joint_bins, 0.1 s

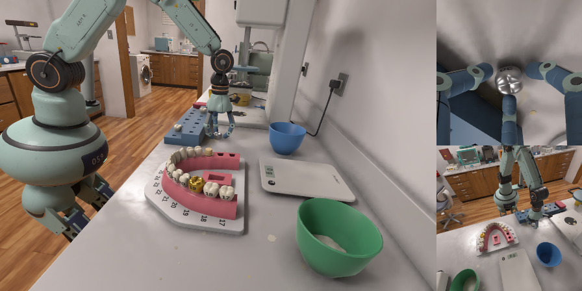R joints -9 27 99 -2 45 81, 488 77 20, 1 0 -100, 33 -94 0, 42, tips 0 -29 146, 25 14 147, -25 15 147. Torso joints 244. Base. Camera 557 -659 326, -8 90 -43, 99 12 7

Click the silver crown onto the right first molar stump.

128 128 128 128 128 128 59 128 130 128 126 127 128 130 127 128 128 128 128 128
